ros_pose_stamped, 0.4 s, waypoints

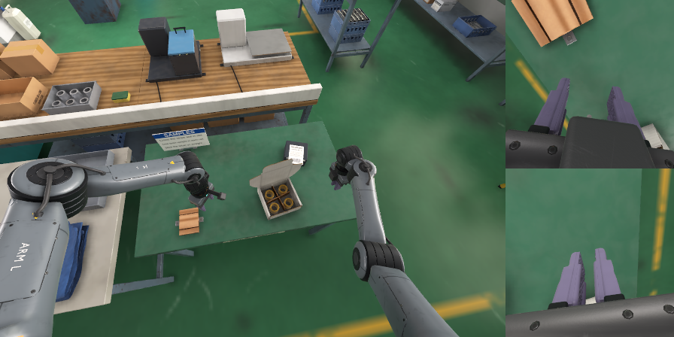R 549 -380 940, -15 -13 -98, -95 -25 18, 16. L 464 199 953, -7 3 -100, 89 -46 -7, 49. Base. Head 0 63. Camera 223 0 1745, 45 0 -89, 0 -100 0
right_pose: {position: {x: 0.5491, y: -0.3796, z: 0.9402}, orientation: {x: 0.790, y: -0.604, z: -0.020, w: 0.099}}
right_gripper: {position: 0.0160}
left_pose: {position: {x: 0.4636, y: 0.1992, z: 0.9527}, orientation: {x: -0.854, y: -0.519, z: 0.021, w: 0.031}}
left_gripper: {position: 0.0492}
base: {forward: 0.0000, left: 0.0000, turn_left: 0.000}
head: {pan: 0.000, tilt: 1.099}

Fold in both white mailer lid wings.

right_pose: {position: {x: 0.5657, y: -0.3339, z: 0.9693}, orientation: {x: 0.781, y: -0.618, z: -0.051, w: 0.079}}
right_gripper: {position: 0.0200}
left_pose: {position: {x: 0.4848, y: 0.1493, z: 0.9747}, orientation: {x: -0.796, y: -0.605, z: 0.012, w: 0.016}}
left_gripper: {position: 0.0202}
base: {forward: 0.0000, left: -0.0001, turn_left: 0.000}
head: {pan: -0.001, tilt: 1.099}
